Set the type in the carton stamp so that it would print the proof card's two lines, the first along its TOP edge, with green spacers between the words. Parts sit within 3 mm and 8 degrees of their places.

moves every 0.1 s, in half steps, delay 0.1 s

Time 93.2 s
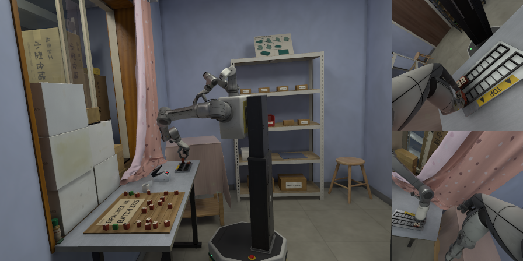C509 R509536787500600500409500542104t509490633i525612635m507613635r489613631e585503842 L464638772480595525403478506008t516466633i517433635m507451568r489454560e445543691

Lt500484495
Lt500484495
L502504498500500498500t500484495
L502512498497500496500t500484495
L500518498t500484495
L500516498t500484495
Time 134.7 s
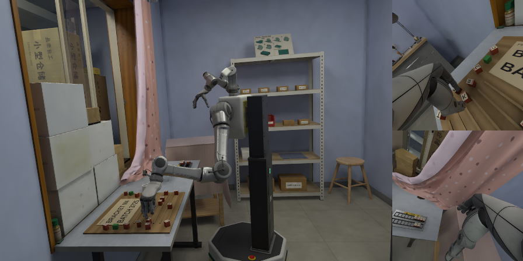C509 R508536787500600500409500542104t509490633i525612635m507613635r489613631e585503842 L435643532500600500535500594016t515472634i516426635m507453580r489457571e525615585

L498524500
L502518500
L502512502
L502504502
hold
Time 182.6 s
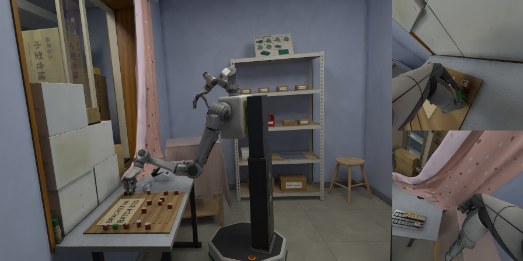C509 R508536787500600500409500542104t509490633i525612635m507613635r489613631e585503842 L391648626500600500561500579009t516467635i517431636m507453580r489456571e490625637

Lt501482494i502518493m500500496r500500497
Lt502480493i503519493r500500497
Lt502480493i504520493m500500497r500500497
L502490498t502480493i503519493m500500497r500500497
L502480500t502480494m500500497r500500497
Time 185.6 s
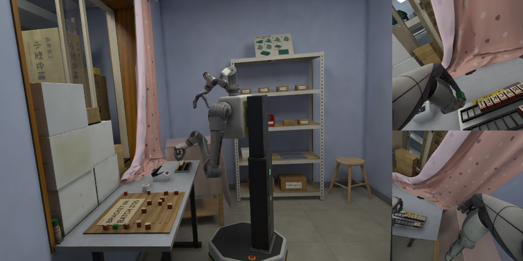C509 R509536787500600500409500542104t509490633i525612635m507613635r489613631e585503842 L459630738479595522598522497008t516466634i517433635m507452568r489453560e519633655

L510532513t501480493e474498477
L505526503t501480493
L502520500500502498500t500480493
L502514498t500480493
L502508498t500480493
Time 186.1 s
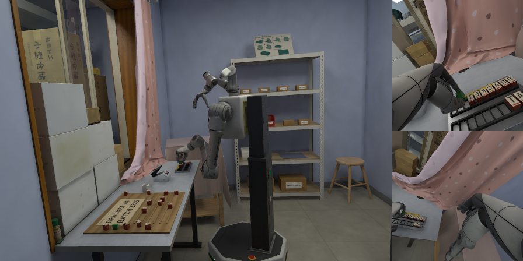C509 R509536787500600500409500542104t509490633i525612635m507613635r489613631e585503842 L461637741480595524597522495008t516466634i517433635m507452568r489453560e514633650

L502504498t500480493e491498495
Lt500480493e481496493
Lt500480493
L500498498t500480493
Lt500480493
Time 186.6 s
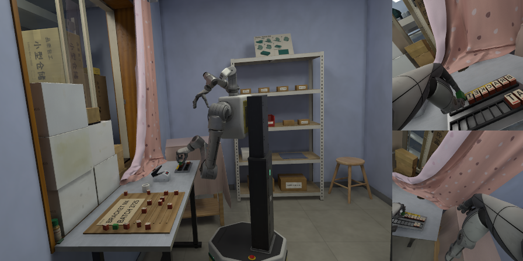C509 R509536787500600500409500542104t509490633i525612635m507613635r489613631e585503842 L461638741480595524597522494008t516466634i517433635m507452568r489453560e512632649

Lt500480493
L500500498t500480493
L499508496502502502500t500480493e488498488
L499516496502504502500t500480493e478496477
L498518498t500480493e477496481
L498516498t500480493e480496489
L500510498t500480493e489498494
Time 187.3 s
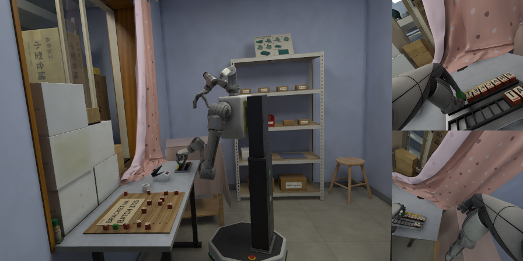C509 R508536787500600500409500542104t509490633i525612635m507613635r489613631e585503842 L460641741480595525597522493008t516466634i517433635m507452568r489453560e509632646

L502506498t500480493e495500497
L503502495t500480493
L505500493t500480493
L503502493t500480494
L500504498495500497500t500480494
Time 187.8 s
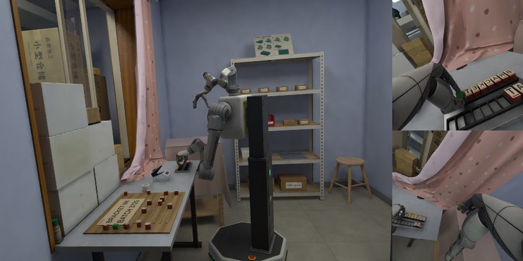C509 R509536787500600500409500542104t509490633i525612635m507613635r489613631e585503842 L461643741480595525597522493008t516466634i516433635m507452568r489453560e508632644

L497506505486500488500t500481494i504520493
L493506509475500479500t500481494
L492506511468500476500t499481494
L492506511470500476500t499481494
L495504505482500485500t500481494i502520493
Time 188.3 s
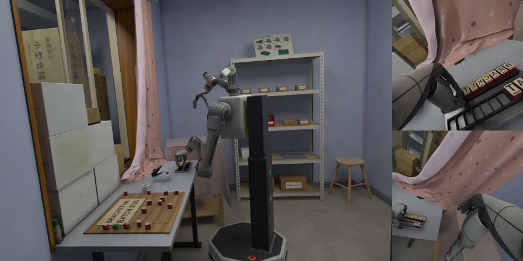C509 R509536787500600500409500542104t509490633i525612635m507613635r489613631e585503842 L460646742493599509599508491008t516466634i518433635m507452568r489453560e505630654

Lt500481493
Lt500481493
Lt500480493
L502498500500500500500t500485496i502515495
Lt500495499i501505499
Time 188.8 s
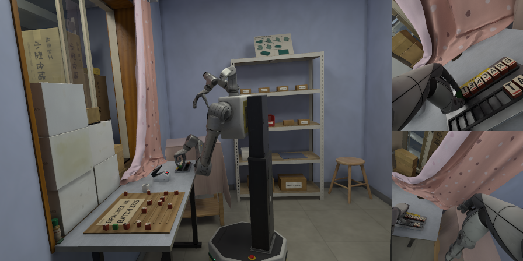C509 R509536787500600500409500542104t509490633i525612635m507613635r489613631e585503842 L459646742500600501600500490008t516466634i518433635m507452568r489453560e503629659

Lt500501500i500499500
L500498498
Lt500501500
Li500499500
Lt500502500i500497500
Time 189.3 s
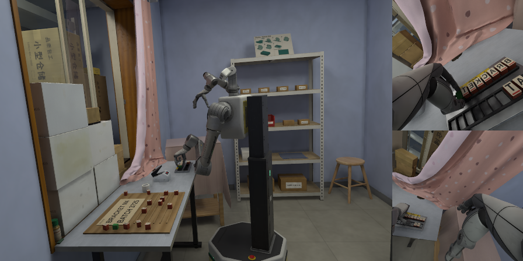C509 R509536787500600500409500542104t509490633i525612635m507613635r489613631e585503842 L459646742500600501600500490011t515468634i517431636m507452568r489453560e503629660

Lt499504500i500496500
Lm500500501
Lm500501506r500502505
L502498498i499500500r500503507
L502492498m499500507r500503507
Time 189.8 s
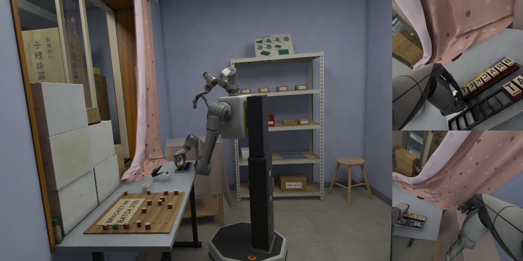C509 R509536787500600500409500542104t509490633i525612635m507613635r489613631e585503842 L459646742500600501600500490017t515472634i517426636m507452570r489454562e503629660

L502482498i499500500m499500506r500501506e488494504
L499470496m500500505
L499462490500502500500
L496460474500504500500m500500502r500500501
L493464453500508500500
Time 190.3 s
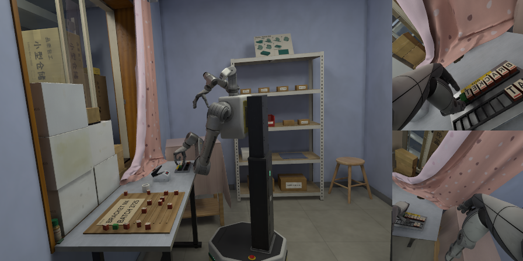C509 R508536787500600500409500542104t509490633i525612635m507613635r489613631e585503842 L459641741500600501599500490017t515472634i516426636m507453579r489456571e501628660

L489476423498512500500
L483486397498514500500e486504407
L480494380498516500500e488500380
L477498370496518501500e497492367
L479500368496520501500e506484360
